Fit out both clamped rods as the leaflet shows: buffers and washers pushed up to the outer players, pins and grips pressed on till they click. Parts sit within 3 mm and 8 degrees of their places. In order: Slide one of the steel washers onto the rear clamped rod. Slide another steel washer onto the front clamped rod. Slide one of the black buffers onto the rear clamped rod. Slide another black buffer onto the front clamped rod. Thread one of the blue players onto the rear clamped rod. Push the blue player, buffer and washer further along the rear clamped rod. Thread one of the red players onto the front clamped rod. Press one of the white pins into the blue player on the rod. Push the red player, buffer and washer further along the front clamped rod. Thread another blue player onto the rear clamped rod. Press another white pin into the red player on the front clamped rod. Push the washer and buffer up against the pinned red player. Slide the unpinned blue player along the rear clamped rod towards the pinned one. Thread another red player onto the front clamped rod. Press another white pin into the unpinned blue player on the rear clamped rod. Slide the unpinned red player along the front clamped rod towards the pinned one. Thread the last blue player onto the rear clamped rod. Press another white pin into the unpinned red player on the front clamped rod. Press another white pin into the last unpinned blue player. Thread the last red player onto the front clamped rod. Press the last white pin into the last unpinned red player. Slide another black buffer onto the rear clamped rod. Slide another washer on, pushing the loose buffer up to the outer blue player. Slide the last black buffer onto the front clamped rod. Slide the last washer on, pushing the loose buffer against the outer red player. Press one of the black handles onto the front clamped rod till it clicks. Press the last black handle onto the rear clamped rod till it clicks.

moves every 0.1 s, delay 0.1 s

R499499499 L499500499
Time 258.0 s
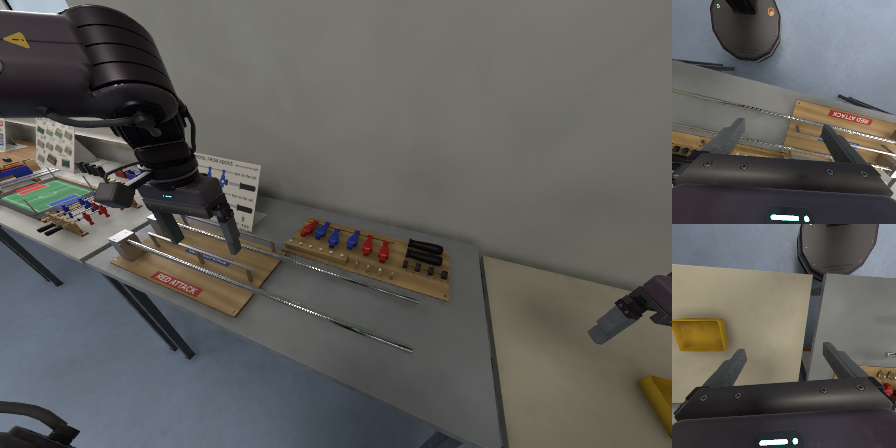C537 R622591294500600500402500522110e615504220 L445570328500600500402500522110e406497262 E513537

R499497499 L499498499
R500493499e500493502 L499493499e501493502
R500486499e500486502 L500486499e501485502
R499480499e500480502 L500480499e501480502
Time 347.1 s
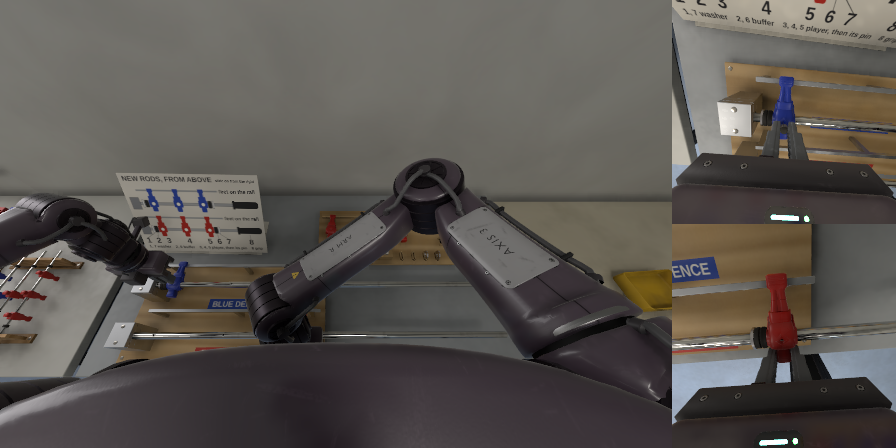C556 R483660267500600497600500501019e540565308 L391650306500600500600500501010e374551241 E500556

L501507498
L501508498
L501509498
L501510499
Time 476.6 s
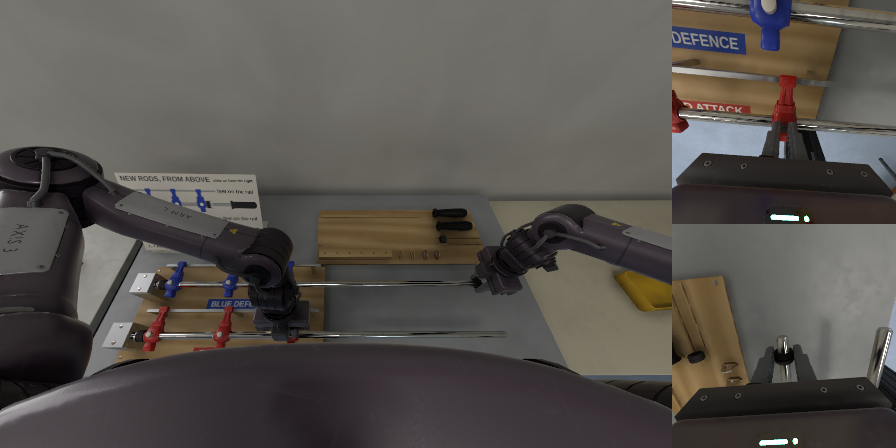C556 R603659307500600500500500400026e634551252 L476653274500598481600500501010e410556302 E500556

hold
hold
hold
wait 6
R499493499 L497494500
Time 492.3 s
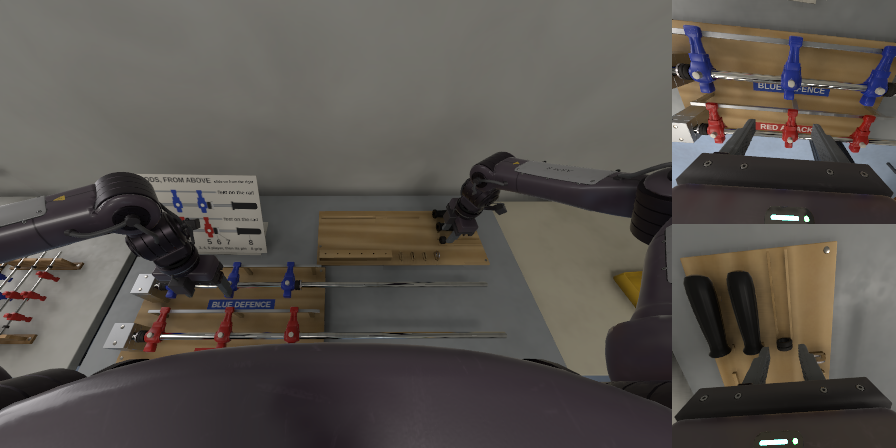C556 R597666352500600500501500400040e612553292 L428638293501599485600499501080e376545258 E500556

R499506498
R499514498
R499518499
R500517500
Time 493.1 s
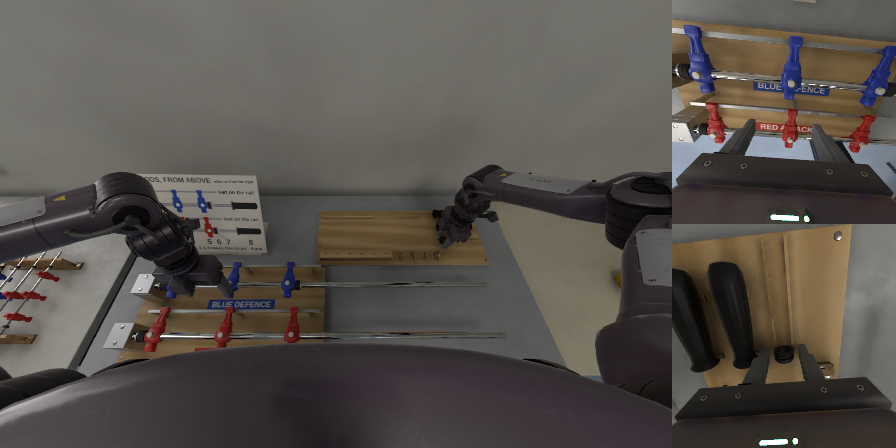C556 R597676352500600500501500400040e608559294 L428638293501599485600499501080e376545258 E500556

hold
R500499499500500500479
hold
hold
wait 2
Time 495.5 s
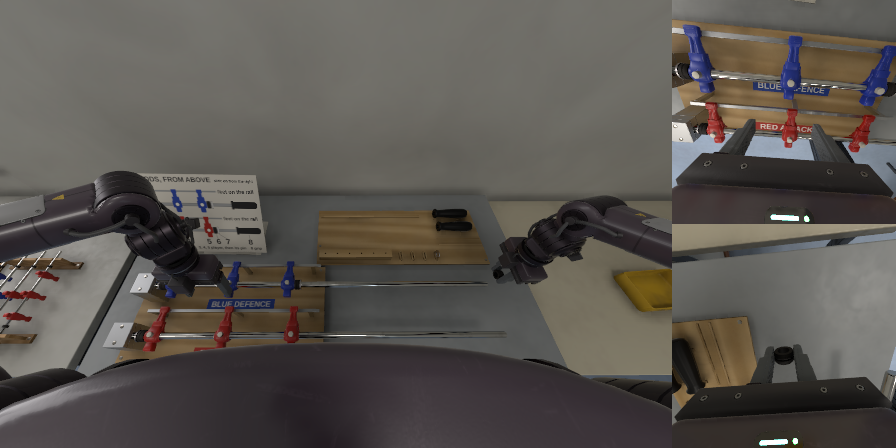C556 R622659309500600500501500400027e635551244 L428637294501599485600499501080e376545258 E500556

R499500449
R499500449
R498499450
R492499459
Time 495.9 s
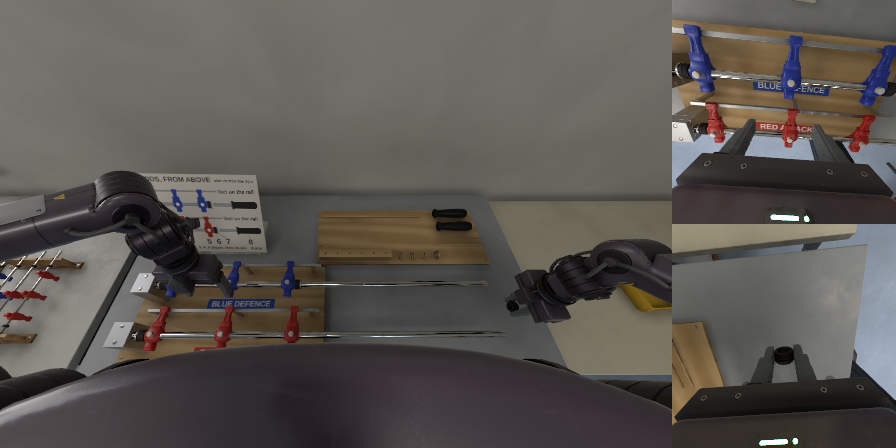C556 R622660286500600500501500400027e633551221 L428637294501599485600499501080e376545259 E500556

R486500470e493500473
R485500483
R487499493
R493500497
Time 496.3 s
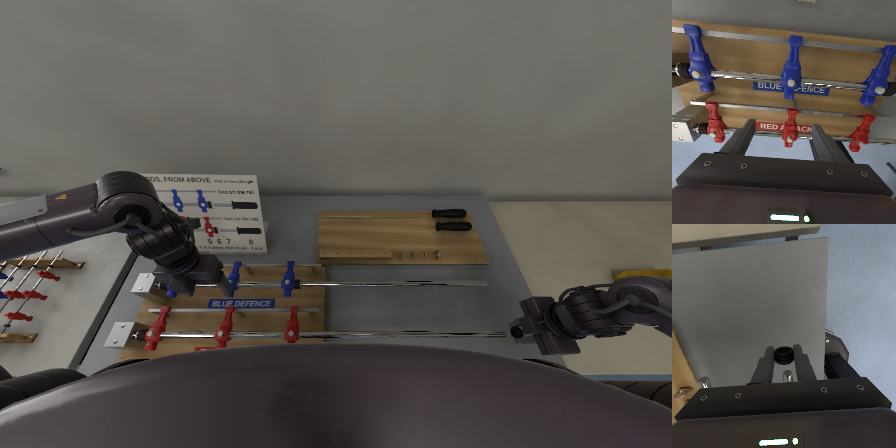C555 R617660276500600500501500400027e632551214 L428638294501599485600499501080e376545259 E500556

hold
hold
hold
R494499499
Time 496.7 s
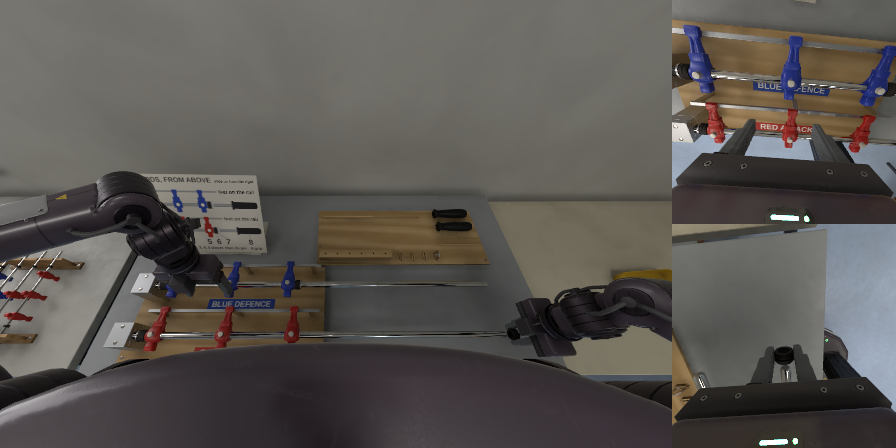C555 R616660275500600500501500400027e631551214 L428638294501599485600499501080e376545259 E500556

R490499500
R491499500
R494500499
R495500499
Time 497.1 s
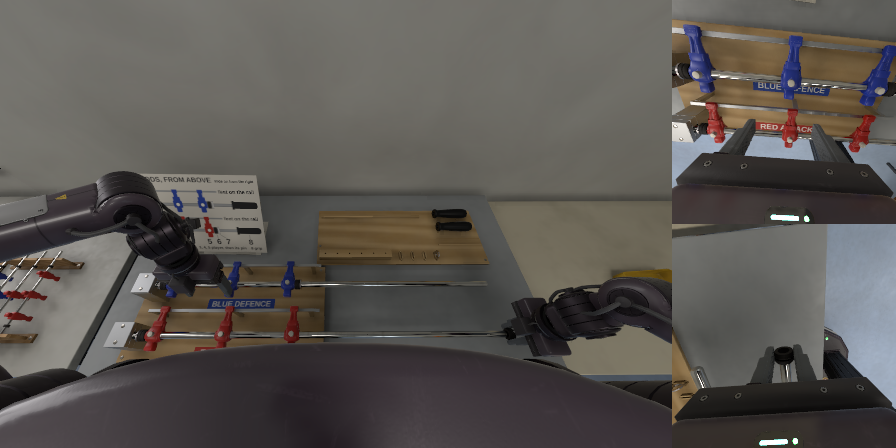C555 R613660275500600500501500400027e632551215 L428638294501599485600499501080e376545259 E500556

R494499499
R491499499
R485499499
R482499499
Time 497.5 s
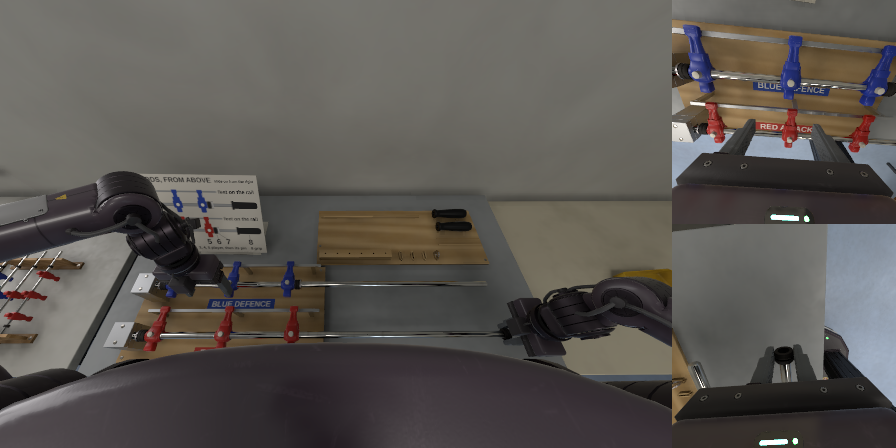C555 R609660275500600500500500400027e632551217 L428638294501599485600500501080e376545259 E500556

R481499499
R488499499
R496499499
hold
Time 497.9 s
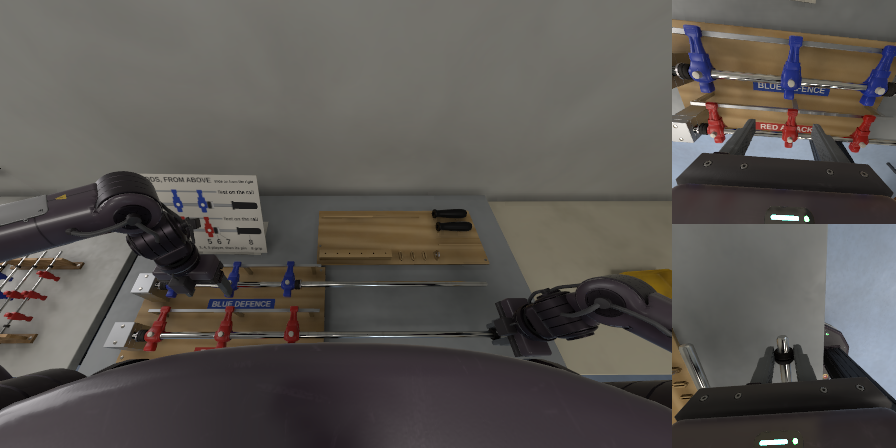C556 R604660275500600500501500400027e633551219 L428638294501599485600499501080e376545259 E500556

hold
R500499499500500500516
hold
hold
hold
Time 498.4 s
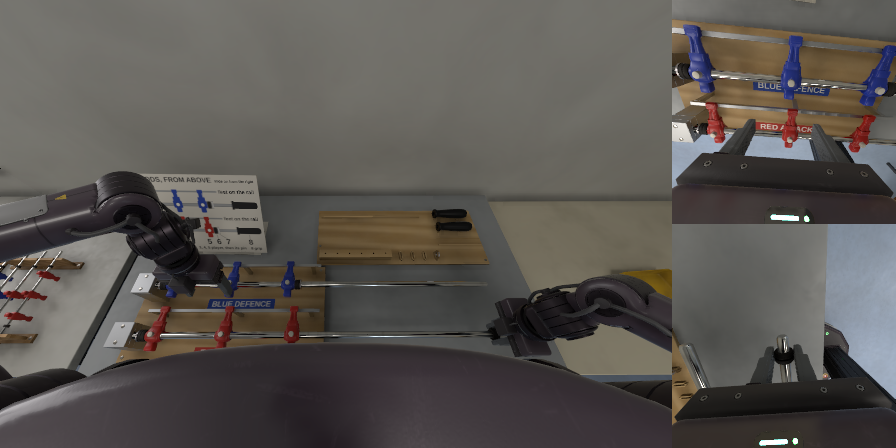C555 R604660275500600500501500400040e633551219 L428638294501599485600499501080e376545259 E500556

hold
hold
R500494499
R500485499
R499477503
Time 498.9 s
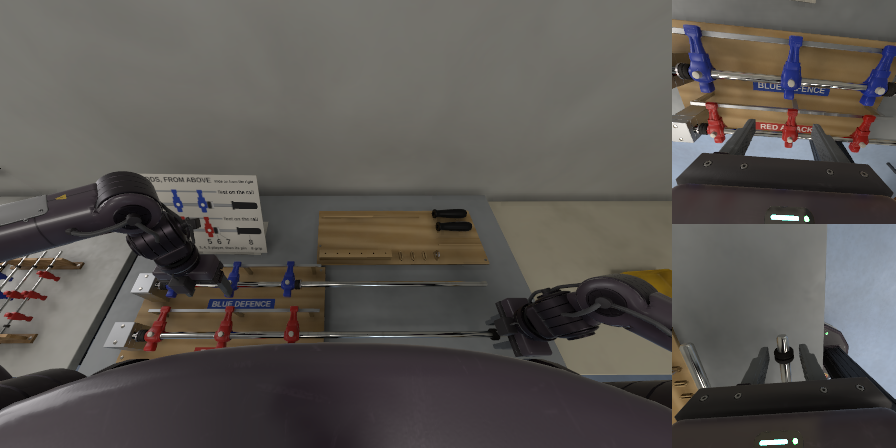C556 R604658275500600500501500400043e632551217 L428638294501599485600499501080e376545259 E500556

R497472509
R495477521500500500497
R492488535
R490497545
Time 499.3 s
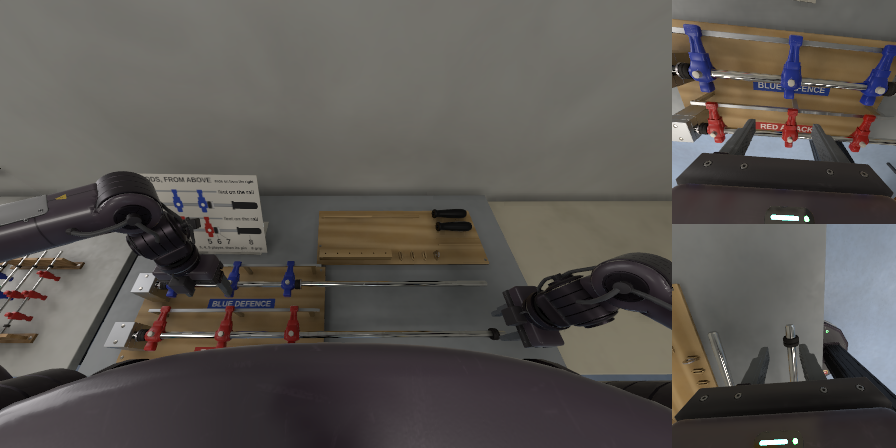C555 R602648283500600500500500400043e634551226 L428638294501599486600499501080e376545260 E500556

R490500548
R490501548
R489500547
R489500547
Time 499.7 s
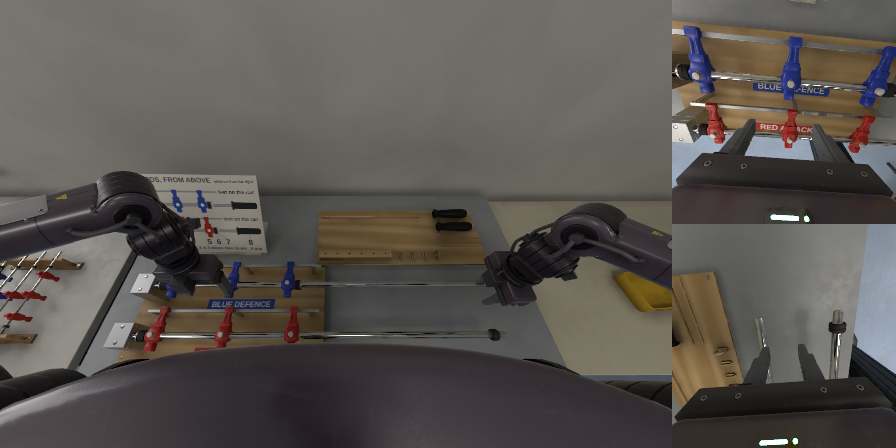C556 R598648303500600500500500400040e634551249 L428638294501599485600500501080e376545258 E500556

R489501547e488497551
R490506546e485497549
R491513545
R492521540
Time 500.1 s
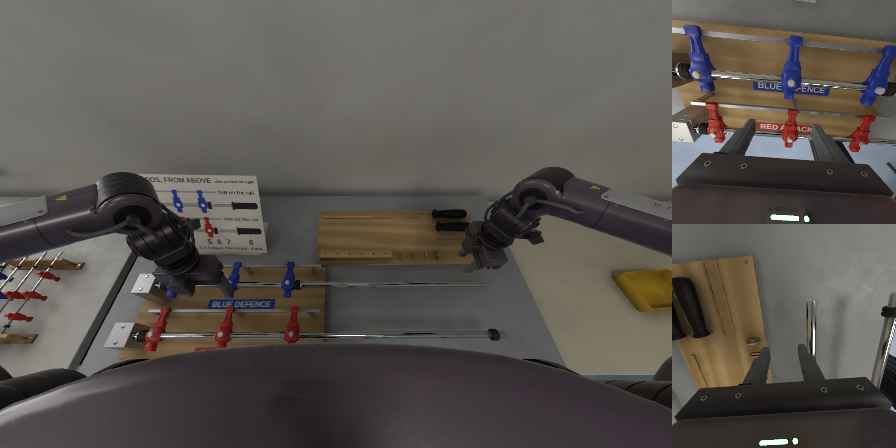C556 R593650324500600499501499400040e628550271 L428638294501599485600499501080e376545258 E500556

R492529534
R495530524
R497525511
R499515502
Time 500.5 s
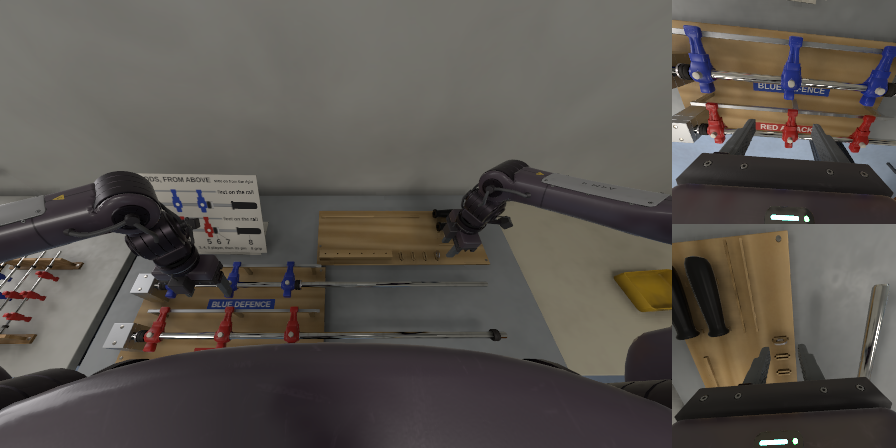C556 R590662338500600499500499400040e620555282 L428638293501599485600499501080e376545258 E500556

R501506499
hold
hold
hold
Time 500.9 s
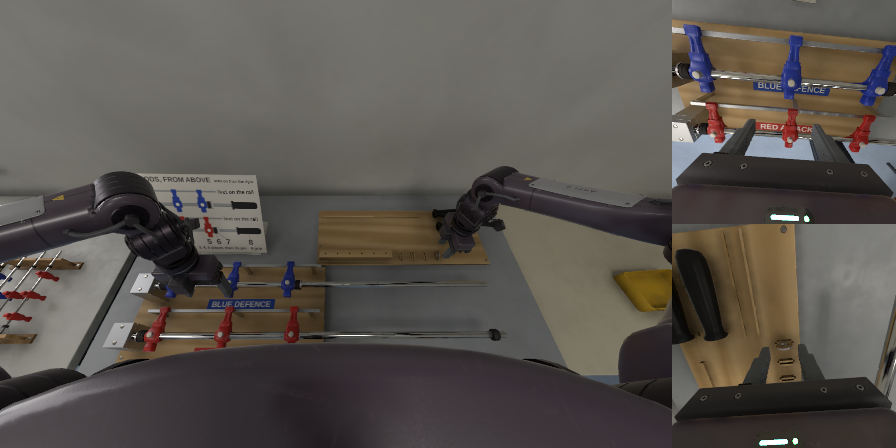C556 R590665338500600500500500400040e620556283 L428637293501599486600499501080e376545258 E500556

hold
hold
hold
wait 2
R499506499
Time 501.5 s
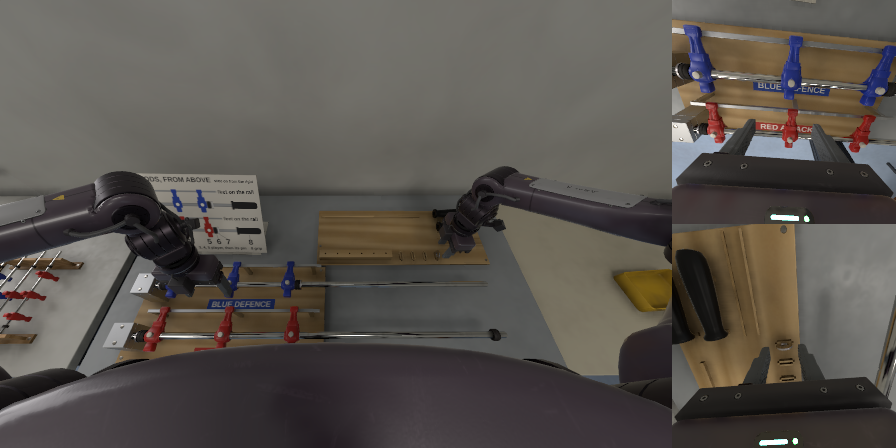C556 R590665338500600500501500400040e620556283 L428637293501599485600499501080e376545258 E500556

R499513499
R500517499
R500517499
R500513498
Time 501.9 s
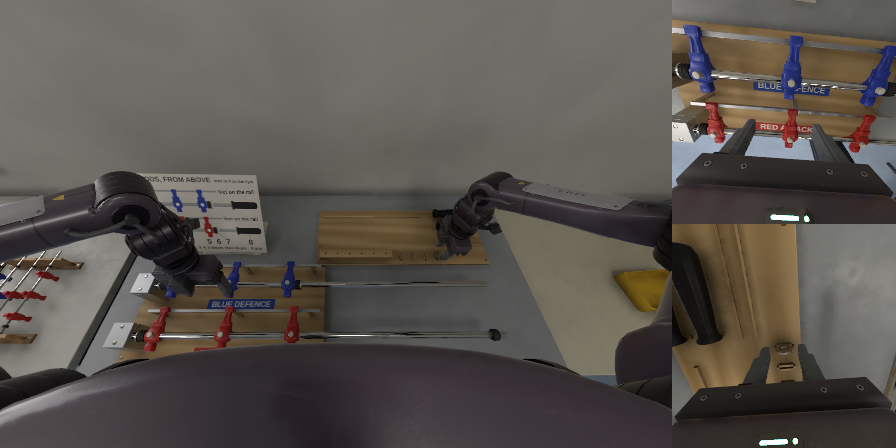C556 R590671338500600500501500400040e618559285 L428638293501599485600499501080e376545258 E500556

R500508499
hold
hold
R500499500501500500480
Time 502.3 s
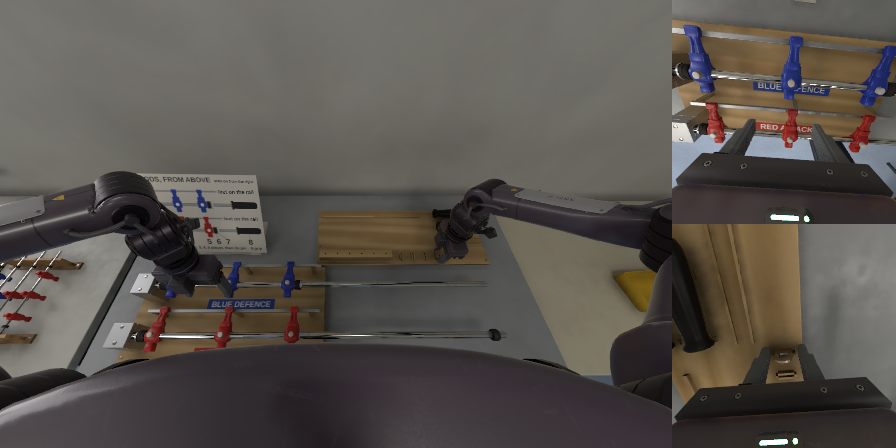C556 R590675338500600500501500400040e618560285 L428637293501599485600499501080e376545258 E500556

hold
hold
hold
hold
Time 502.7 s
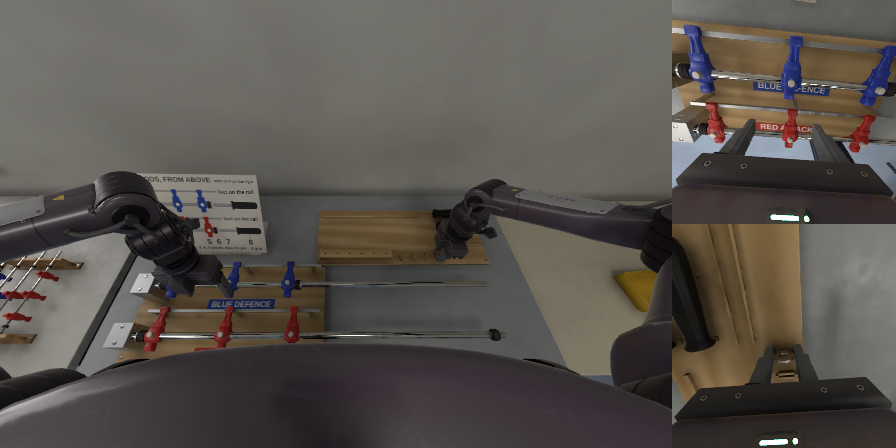C556 R590675338500600500501500400028e618560285 L428637293501599485600499501080e376545258 E500556

hold
hold
R500499499500500500490
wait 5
R500491499
R501482498e502490500
R504471497
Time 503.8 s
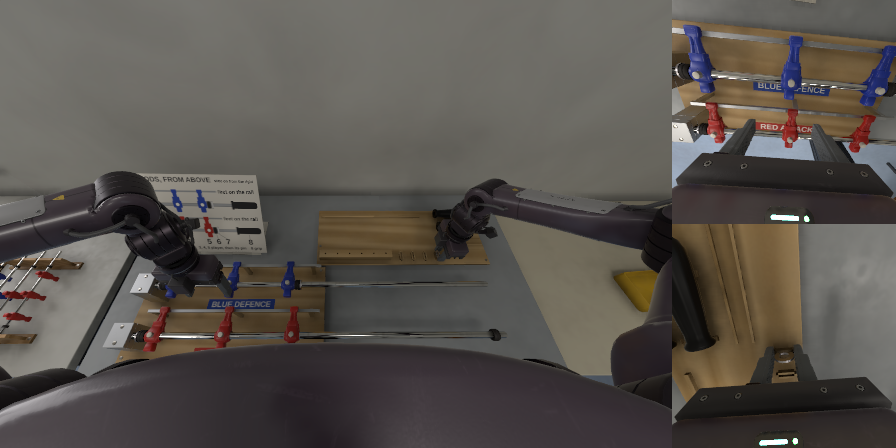C556 R590672338500600501501501400027e619558284 L428638293501599485600499501080e376545258 E500556

R510466493
R523473486
R536485479
R544494475
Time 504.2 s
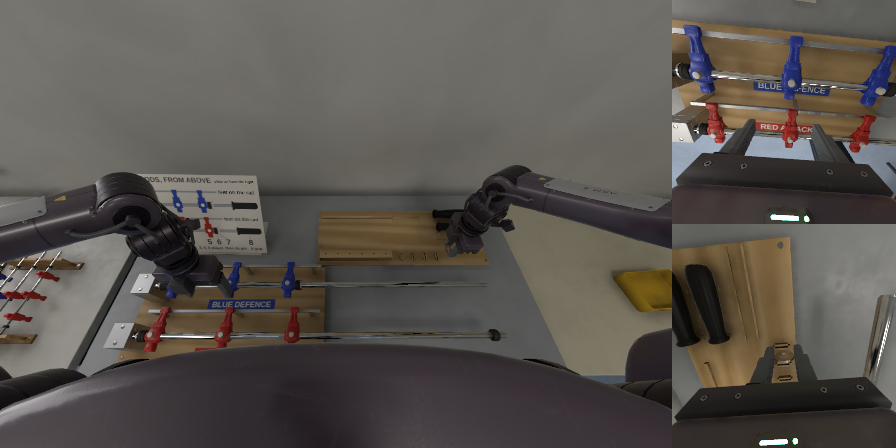C556 R600660333500600501501501400027e626553274 L428638293501599485600499501080e376545258 E500556

R546497473
R542498468
R536498462
R524498454
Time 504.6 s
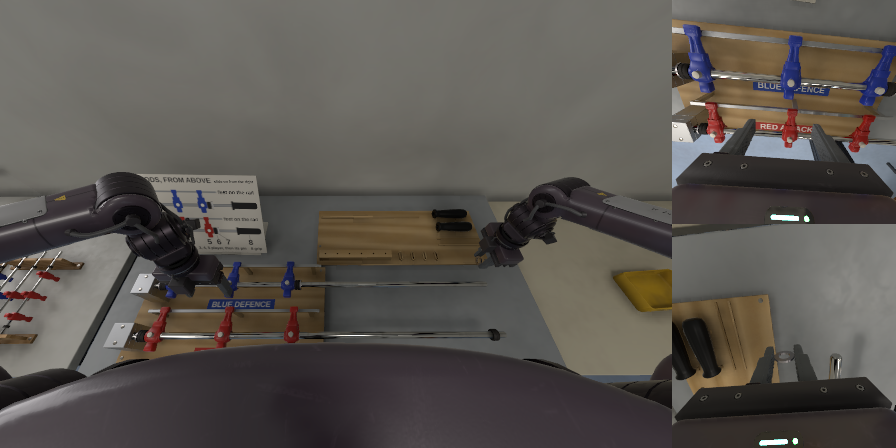C556 R616660321500600500501500400027e633552257 L428638294501599485600499501080e376545258 E500556

R512499448
R505499446
R501499446e500500451
R499499447e496501449
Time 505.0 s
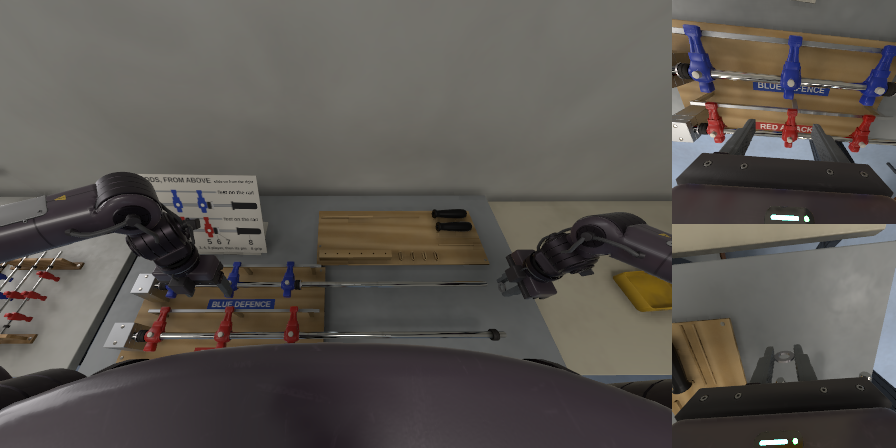C556 R622659299500600501501501400027e635551234 L428638294501599485600499501080e376545259 E500556

R498500448e493500451
R493500456e491498461
R487500465e492497472
R484499480e496497486
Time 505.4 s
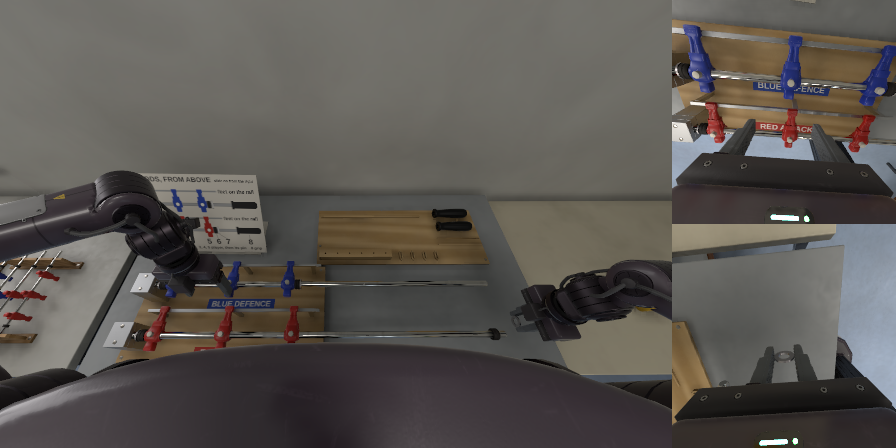C555 R620659279500600501501501400027e632550216 L428638294501599486600499501080e376545259 E500556

R487499491e499499496
R492499498e500500501
Re500500502
hold
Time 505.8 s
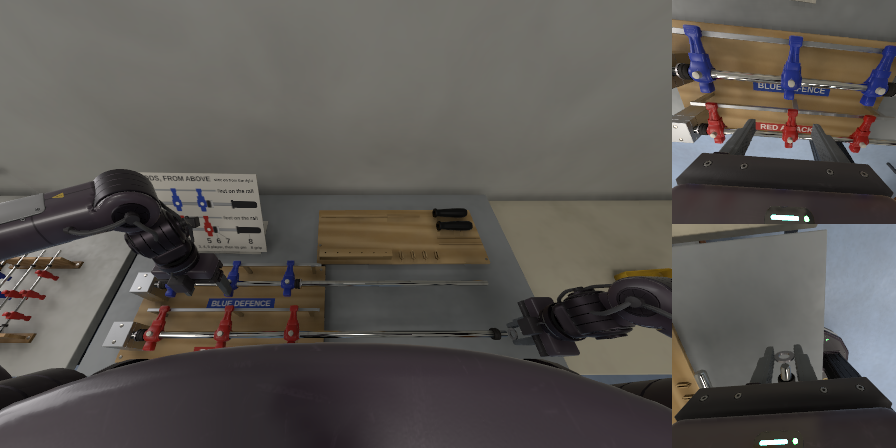C556 R616658275500600500501500400027e632549214 L428637294501599485600499501080e376545259 E500556

hold
hold
hold
hold
hold
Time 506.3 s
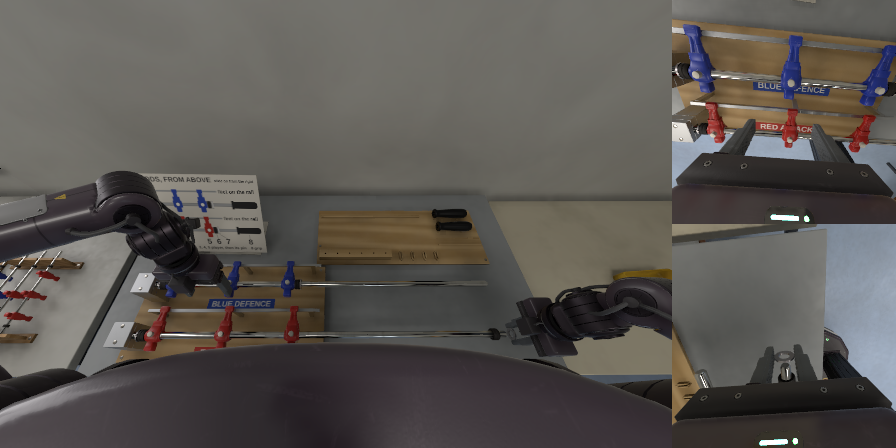C555 R616659275500600500501500400027e632549215 L428638294501599485600499501080e376545259 E500556

hold
R495500499
R490500499500499500500
R490500499
R493499499
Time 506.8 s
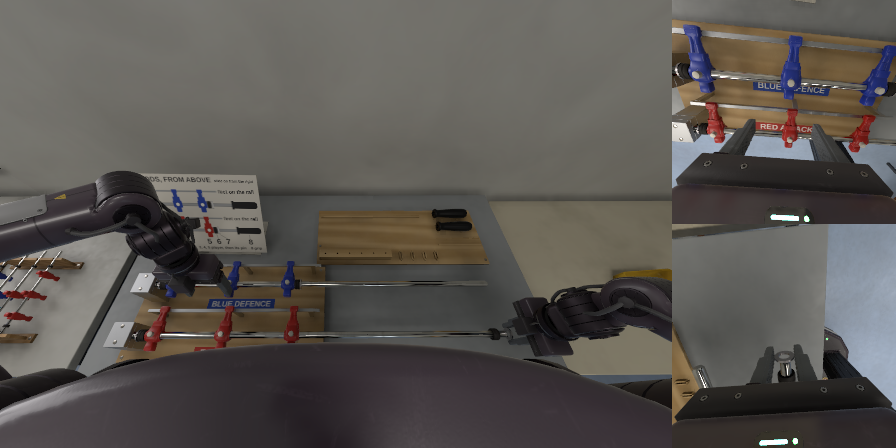C555 R613659276500600500502500400027e632549216 L428638294501599485600499501080e376545259 E500556

R495499498
R494500498
R489500499
R483499499
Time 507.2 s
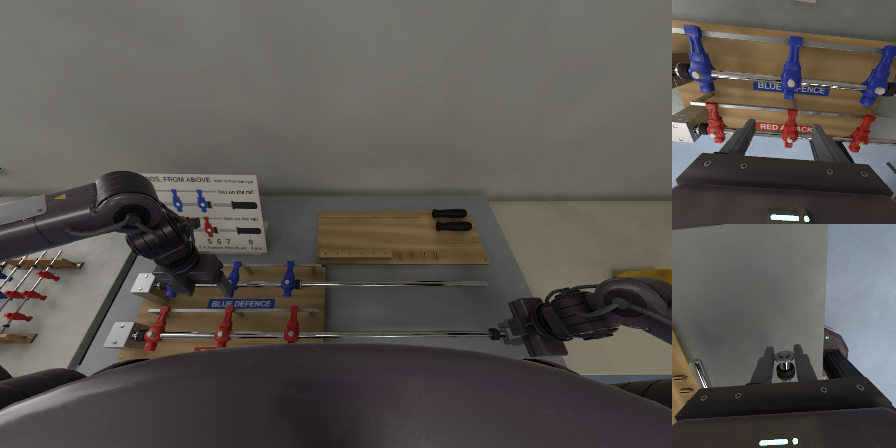C555 R609659275500600500501500400027e632549217 L428638294501599485600499501080e376545259 E500556

R479499499e503503509
R476500499e503503512
R473499499e504502516
R469500499e505499525
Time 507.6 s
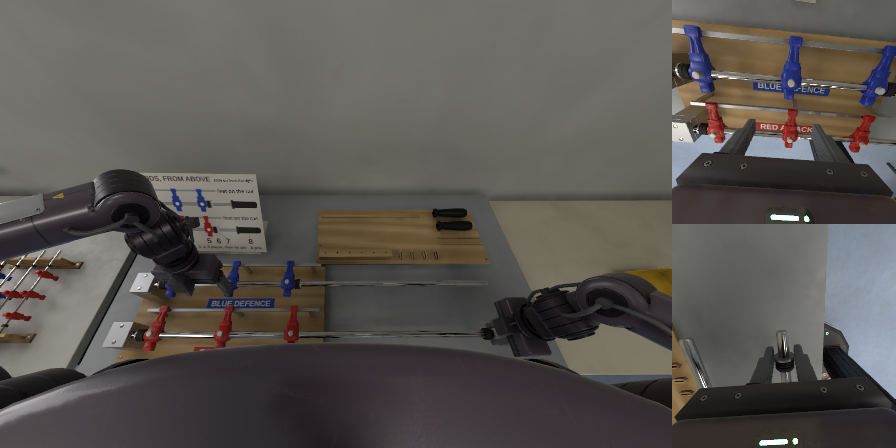C555 R599659275500600500501500400027e634550222 L428637294501599486600499501080e376545259 E500556

R459500499
R450499499
R447499499
R446500499
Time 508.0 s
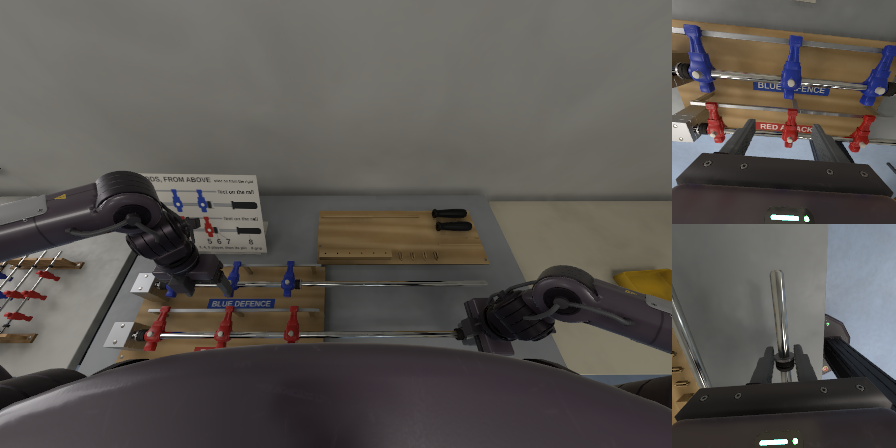C555 R576659275500600500502500400027e635552242 L428638294501599485600500501080e376545259 E500556

R446500498
R446499498
R446499498
R446500498
